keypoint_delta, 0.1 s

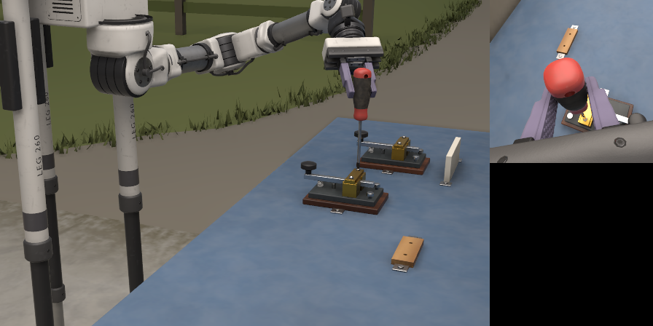R 226 304 1391, 10 61 -79, -99 0 -12, 33. Base. Camera 1375, 0 31 95, 100 0 0

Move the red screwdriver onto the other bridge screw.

R511505499448500492510500504 B500500500
